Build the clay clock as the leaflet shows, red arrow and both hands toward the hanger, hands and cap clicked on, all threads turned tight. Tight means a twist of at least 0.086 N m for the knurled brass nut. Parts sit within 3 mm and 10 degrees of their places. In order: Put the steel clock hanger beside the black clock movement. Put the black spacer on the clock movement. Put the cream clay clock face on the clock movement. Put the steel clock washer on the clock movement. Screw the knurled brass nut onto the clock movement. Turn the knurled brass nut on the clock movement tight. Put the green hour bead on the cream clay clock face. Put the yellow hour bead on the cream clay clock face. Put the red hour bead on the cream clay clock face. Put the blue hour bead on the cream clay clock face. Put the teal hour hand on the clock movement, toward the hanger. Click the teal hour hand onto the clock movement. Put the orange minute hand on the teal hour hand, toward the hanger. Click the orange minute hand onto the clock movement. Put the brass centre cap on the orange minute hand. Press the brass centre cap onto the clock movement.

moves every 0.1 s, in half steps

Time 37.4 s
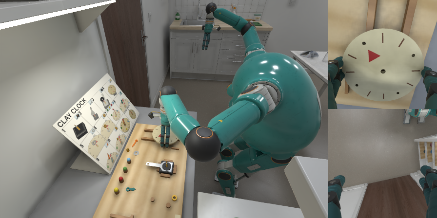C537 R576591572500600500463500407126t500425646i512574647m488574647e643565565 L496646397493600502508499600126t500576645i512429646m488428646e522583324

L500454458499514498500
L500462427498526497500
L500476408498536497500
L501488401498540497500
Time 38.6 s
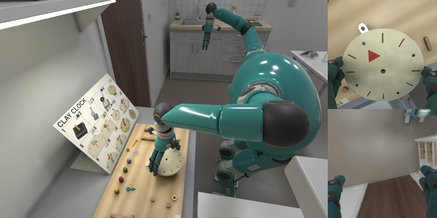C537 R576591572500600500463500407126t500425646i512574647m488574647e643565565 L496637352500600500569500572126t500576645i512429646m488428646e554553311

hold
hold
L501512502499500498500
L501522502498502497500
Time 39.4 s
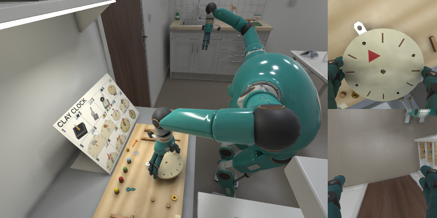C537 R576591572500600500463500407126t500425646i512574647m488574647e643565565 L496642352502600499570499571126t500576645i512429646m488428646e551555311

hold
L500500500
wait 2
L500510500
L500520500
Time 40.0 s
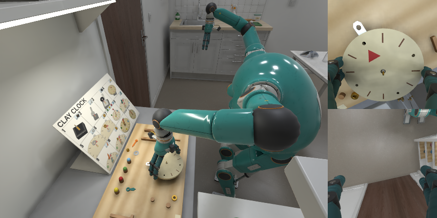C537 R576591572500600500463500407126t500425646i512574647m488574647e643565565 L496642352502600499570499571126t500576645i512429646m488428646e551556311

L500520500
L500512500t500480506i500515504m500515504
Lt500493503i500505502m500505502
L500502500t500501500i500499500m500499500
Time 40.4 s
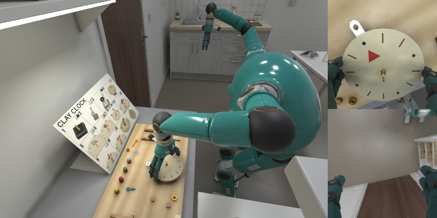C537 R576591572500600500463500407126t500425646i512574647m488574647e643565565 L496646352502600499570499571126t500576645i512429646m488428646e550557311

Lt500502499i500498500m500498500
Lt500502499i500497500m500497500
Lt500503498i500496499m500496499
Lt500506496i500493496m500493496
Lt500504498i500494497m500495497
Lt500501499
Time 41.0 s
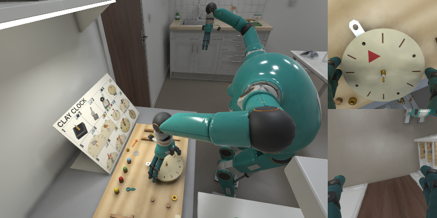C537 R576591572500600500463500407126t500425646i512574647m488574647e643565565 L496646352502600499570499571126t500583641i512421643m488420643e550557311

hold
hold
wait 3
L500484500
L500468500
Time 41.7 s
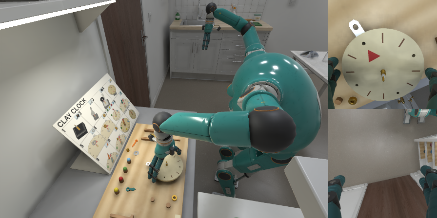C537 R576591572500600500463500407126t500425646i512574647m488574647e643565565 L496646352502600499570499571126t500582641i512419643m488419643e550556311

L498454501
L496448505
L489458509
L483476510
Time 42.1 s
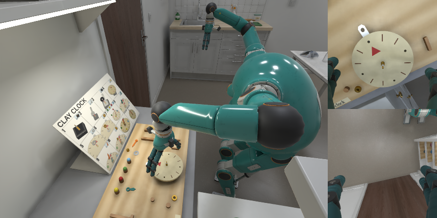C537 R576591572500600500463500407126t500425646i512574647m488574647e643565565 L495635353502600499570500571126t500582641i512419643m488419643e552554311

L486490508
L493496504502500499500
hold
hold
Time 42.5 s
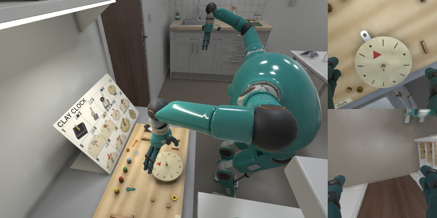C537 R576591572500600500463500407126t500425646i512574647m488574647e643565565 L493634354502600500570499571126t500582641i512419643m488419643e550556311

hold
Lt500499501i500501500m500501500
Lt500497503i500504502m500503502
Lt500494504i500506503m500505503
Lt500494503i500506503m500506503
hold
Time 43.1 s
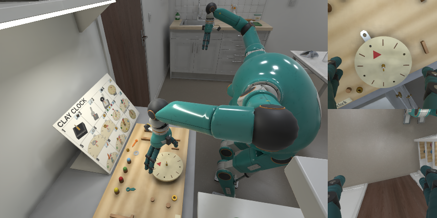C537 R576591572500600500463500407126t500425646i512574647m488574647e643565565 L493634354502600500570499571126t500577645i512424645m488424645e550556311

Lt500498501
Li500501501
hold
L498502501500498500500t500495500i500506500m500505500
L490504506500490500500t500488500i500513500m500513500
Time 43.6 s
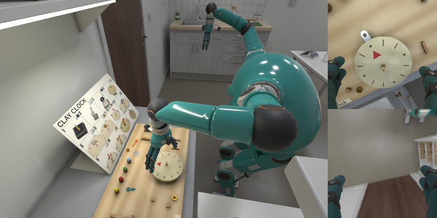C537 R576591572500600500463500407126t500425646i512574647m488574647e643565565 L493634354502600500570499572126t500574646i512427647m488427646e550556311

L480506512498482501500t500488500i500512500m500513500
L468508520498470501500t500490500i500511500m500512500
L459508525498458501500t500493500i500512500m500512500
L452512532499452503500t500494500i500512500m500512500
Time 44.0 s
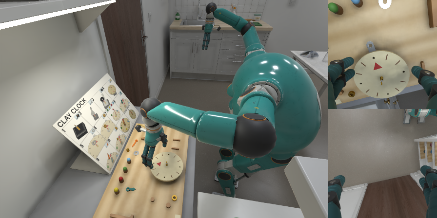C537 R576591572500600500463500407126t500425646i512574647m488574647e643565565 L485636359502600499549500587097t500559646i512445647m488446647e543562312

L445514533499452503500t500495500i500511500m500512500
L442514535499452503500t500493499i500512496m500512495
L442514535499452503500t500492499i500512492m500512490e447550528
L445514536499452503500t500491500i500513486m500514485e448544534
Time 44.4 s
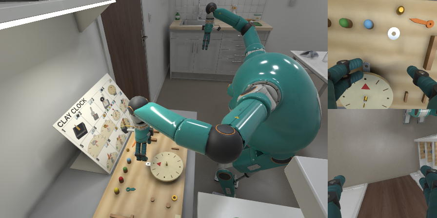C537 R576591572500600500463500407126t500425646i512574647m488574647e643565565 L475639365501600500519500598075t500552645i512459643m488460642e531574317

L446512535500452500500t500491497i500512487m500511488e452538536
L453512531500452500500t500491494i500511492m500511494
L461508524499454503500t500491490i500510497m500509498
L473508517499466503500t500488487i500506499m500505500
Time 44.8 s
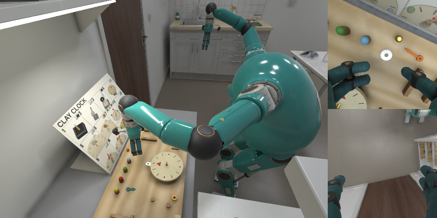C537 R576591572500600500463500407126t500425646i512574647m488574647e643565565 L464641372501600500480500598047t500539638i512474631m488475631e522581324

L480504512499478503500t500489490i500504500m500504500
L490502506498488501500t500491494i500502500
L497502502500496500500t500493498m500501500
Lt500494500
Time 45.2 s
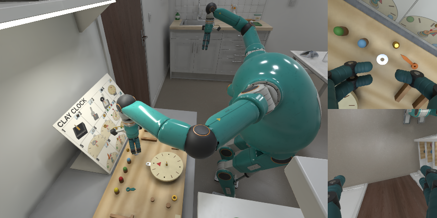C537 R576591572500600500463500407126t500425646i512574647m488574647e643565565 L462642374500600500473500596033t500527629i512477631m488477631e520583327

Lt500501500i500502499m500502499
Lt500497500i500501500m500500499
Lt500498500m500499500
L500504500i500499500m500499500
L499518498
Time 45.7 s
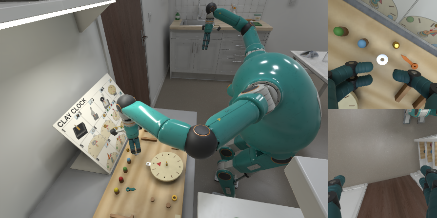C537 R576591572500600500463500407126t500425646i512574647m488574647e643565565 L462642374500600500473500596029t500524630i512478631m488477630e520583327

L496536498
L496550498
L498552501
L500540500
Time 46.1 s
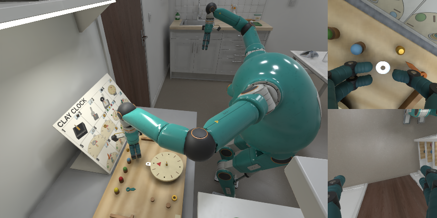C537 R576591572500600500463500407126t500425646i512574647m488574647e643565565 L461650373500600500473500596029t500524630i512477631m488477630e520587327

L500522500
L500510500
hold
hold
Lt500496500i500505500m500505500
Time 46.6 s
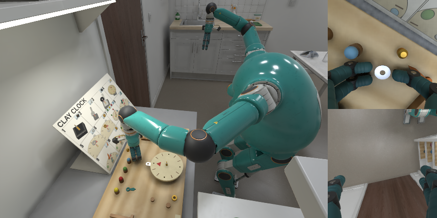C537 R576591572500600500463500407126t500425646i512574647m488574647e643565565 L461654373500600500473500596029t500523629i512477630m488477630e520588327

hold
Lt500496500
Lt500497500i500504500m500505500
Li500504500
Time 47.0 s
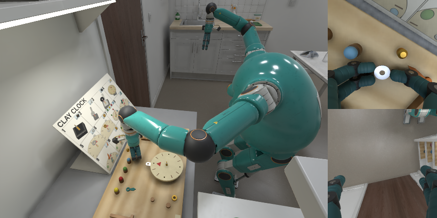C537 R576591572500600500463500407126t500425646i512574647m488574647e643565565 L461654373500600500473500596020t500520629i512482630m488482630e520588327

Lt500497500i500504500m500504500
Lt500500501i500504500m500502500
Lt500501500i500501500m500501500
Lt500498499i500501499m500502499
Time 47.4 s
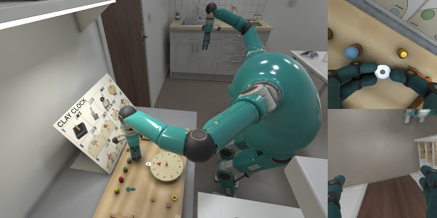C537 R576591572500600500463500407126t500425646i512574647m488574647e643565565 L461654373500600500473500596018t500520629i512485630m488485630e520588327

Li500501499
Lt500496499i500502499m500503499
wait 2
L500496500
L502486499
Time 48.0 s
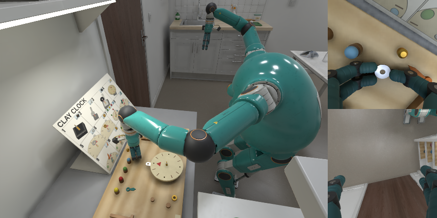C537 R576591572500600500463500407126t500425646i512574647m488574647e643565565 L461653373500600500473500596017t500519630i512484630m488485631e520588327

L502470499
L507454496
L526444484
L549444473
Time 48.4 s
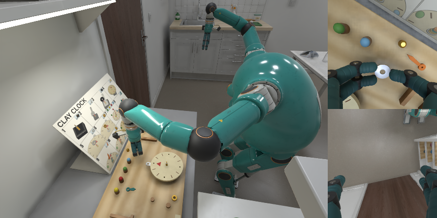C537 R576591572500600500463500407126t500425646i512574647m488574647e643565565 L465643371500600500473500596017t500519630i512484630m488485631e522583325

L567460459
L580478451
L585492448
L585498448
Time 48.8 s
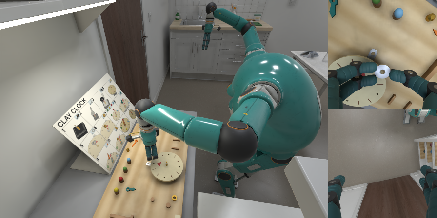C537 R576591572500600500463500407126t500425646i512574647m488574647e643565565 L482639361500600500473500596017t500519630i512484630m488485631e537569314

L580500451
L570498457
L551500469e552454494
L534500479
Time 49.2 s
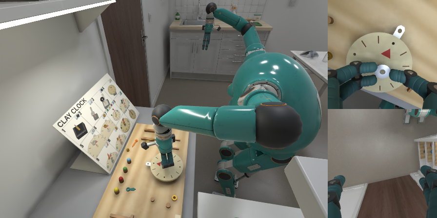C537 R576591572500600500463500407126t500425646i512574647m488574647e643565565 L495639353500600500473500596017t500519630i512484630m488485631e551554312

L515500491
L505500497
hold
hold
L499512498
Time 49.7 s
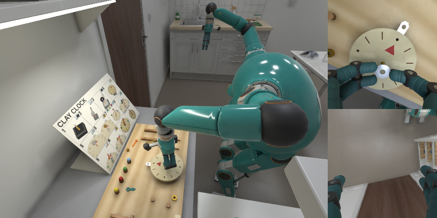C537 R576591572500600500463500407126t500425646i512574647m488574647e643565565 L497639352500600500473500596017t500519630i512484630m488485631e553553311

L499524498
L500526500
L498518501
L500512500
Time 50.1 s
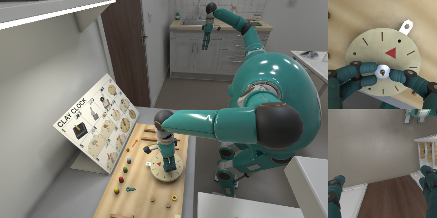C537 R576591572500600500463500407126t500425646i512574647m488574647e643565565 L497644352500600500473500596017t500519630i512484630m488485631e552554311

L500510500
hold
hold
hold
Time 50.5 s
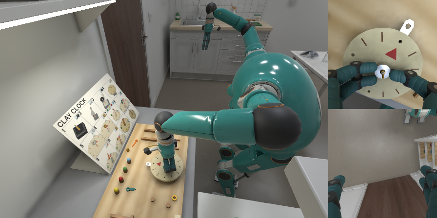C537 R576591572500600500463500407126t500425646i512574647m488574647e643565565 L497645352500600500473500596017t500519630i512484630m488485631e551555311

L500504500
L500508500
L500510500
L500506500t500497498i500502500m500502499
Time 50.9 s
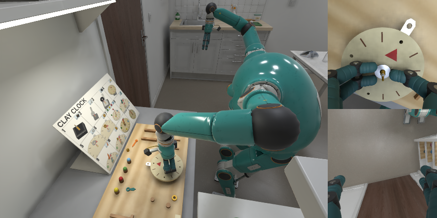C537 R576591572500600500463500407126t500425646i512574647m488574647e643565565 L497646352500600500473500596017t500519630i512484630m488485631e551555311

Lt500499500i500501500m500501500
Lt500501500i500499500m500499500
Lt500503500i500498500m500498500
Lt500504500i500496500m500496500
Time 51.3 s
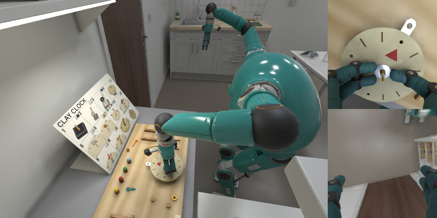C537 R576591572500600500463500407126t500425646i512574647m488574647e643565565 L497646352500600500473500596020t500521630i512483631m488483631e551555311

Lt500504500i500496500m500496500
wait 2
Lt500499500m500498500
Lt500499500i500499500m500499500
hold
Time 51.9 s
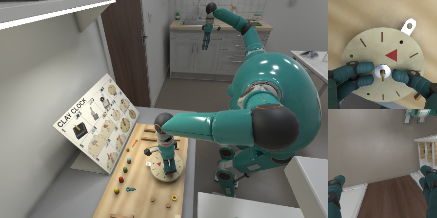C537 R576591572500600500463500407126t500425646i512574647m488574647e643565565 L497646352500600500473500596026t500523630i512479631m488479631e551555311

hold
L500480500
L501462497500498500500t500499500
L503460482500490500500
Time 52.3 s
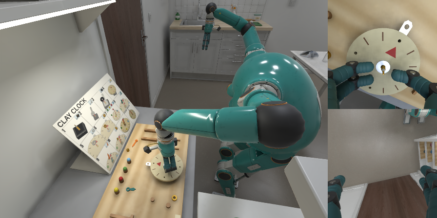C537 R576591572500600500463500407126t500425646i512574647m488574647e643565565 L497642352500600500473500596026t500522630i512479631m488479631e552553311

L507472465500480500500
L510484454500460500500
L511492449500442500500
L510496447500432500500
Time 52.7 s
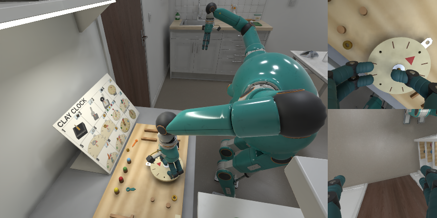C537 R576591572500600500463500407126t500425646i512574647m488574647e643565565 L498638343500600500447500585025t500522630i512479631m488479631e559547312

L510498447500430500500
L510498447500430500500e524484504
L511500449498430501500e521486504
L510500452498430501500
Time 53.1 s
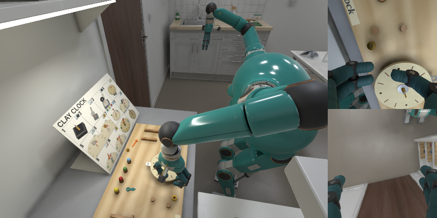C537 R576591572500600500463500407126t500425646i512574647m488574647e643565565 L501638330500600500409500541025t500522630i512479631m488479631e564543313

L509500457500430500500
L507500465500430500500
L506502471500434500500
L504500476499450498500
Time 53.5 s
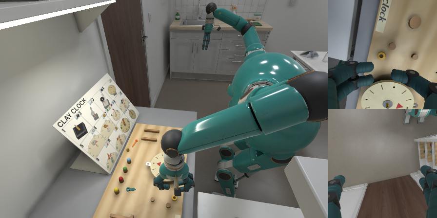C537 R576591572500600500463500407126t500425646i512574647m488574647e643565565 L502638323500600500400500497025t500522630i512479631m488479631e566540315

L502500485500466500500
L502500492500484500500
hold
L500500500500500500500
hold
L500502500
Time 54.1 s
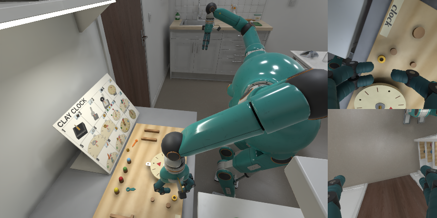C537 R576591572500600500463500407126t500425646i512574647m488574647e643565565 L503638321500600500402500481025t500522630i512479631m488479631e566539316

L500514500
L500530500
L500548500
L502558499
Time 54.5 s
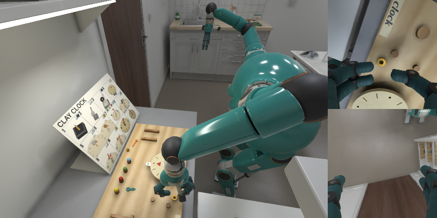C537 R576591572500600500463500407126t500425646i512574647m488574647e643565565 L503644321500600500402500482025t500522630i512479631m488479631e563541315

L500554500
L500542500
L500526500
L500516500
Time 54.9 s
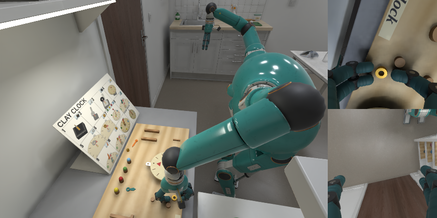C537 R576591572500600500463500407126t500425646i512574647m488574647e643565565 L503653321500600500402500482025t500522630i512479631m488479631e558545314

hold
hold
Lt500496500i500504500m500504500
Li500505500m500505500
Lt500496500
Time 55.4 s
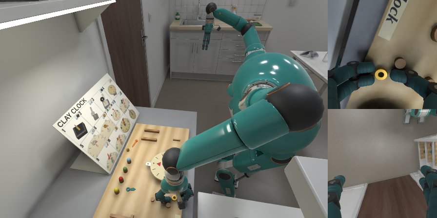C537 R576591572500600500463500407126t500425646i512574647m488574647e643565565 L503654321500600500402500482022t500520629i512481630m488481630e558545314

Lt500497500i500505500m500505500
Lt500497500i500505500m500505500
Lm500505500
Lt500502500i500505500m500500501
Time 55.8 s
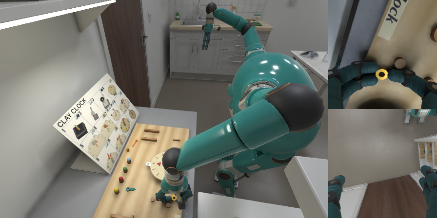C537 R576591572500600500463500407126t500425646i512574647m488574647e643565565 L503654321500600500402500482013t500517629i512486630m488486630e558545314

Lt500502500i500505500m500499500
Li500505500
Lt500498500i500499500m500501500
Lt500495498i500500499m500503499
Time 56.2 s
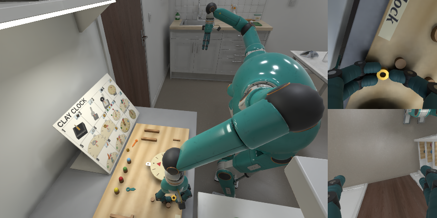C537 R576591572500600500463500407126t500425646i512574647m488574647e643565565 L503654321500600500402500482013t500518629i512490630m488486630e558545314

Lt500492497i500502498m500506498
Li500504498
Li500505498m500506498
hold
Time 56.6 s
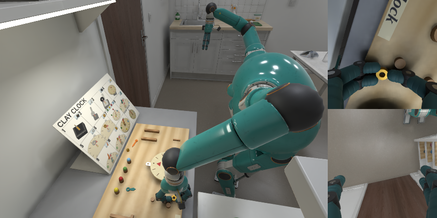C537 R576591572500600500463500407126t500425646i512574647m488574647e643565565 L503654321500600500402500482011t500516629i512489630m488486630e558545314

hold
L500494500
L500486500e511498498
L501470502
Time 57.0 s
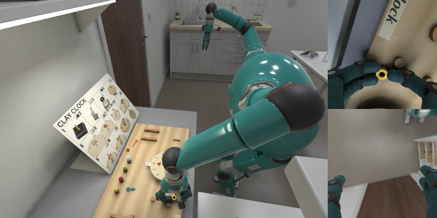C537 R576591572500600500463500407126t500425646i512574647m488574647e643565565 L503653321500600500402500482011t500516629i512489631m488486631e559545314

L500460504500496500500
L497456511500482500500
L495462519500464500500
L494466529500444500500
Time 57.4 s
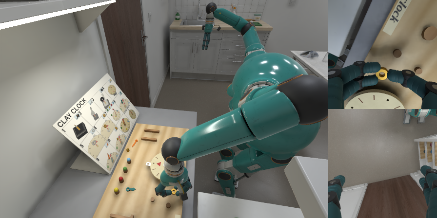C537 R576591572500600500463500407126t500425646i512574647m488574647e643565565 L502645323500600500404500473011t500516629i512489631m488486631e562541316

L493472539499428498500
L490480546499422498500e490490511
L490486548500420500500
L491492550500422500500
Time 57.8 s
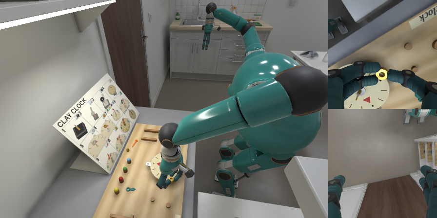C537 R576591572500600500463500407126t500425646i512574647m488574647e643565565 L501639333500600500436500423011t500516629i512489631m488486631e561538319

L491498550500420500500
L489500551500420500500t500495498m500507496
L491500550501420502500e478498514
L492500545501420502500
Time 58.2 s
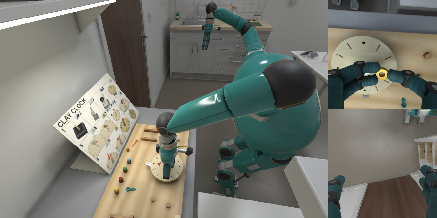C537 R576591572500600500463500407126t500425646i512574647m488574647e643565565 L499639342500600500482500402011t500516629i512489631m488486631e556537322

L492500537500420500500
L495500531500422500500
L495500526501428502500
L497500518501446502500
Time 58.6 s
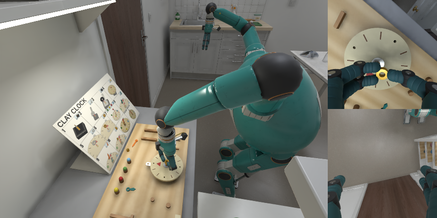C537 R576591572500600500463500407126t500425646i512574647m488574647e643565565 L498639350500600500539500408011t500516629i512489631m488487631e552534327

L497500511500466500500
L499500505500484500500
hold
hold
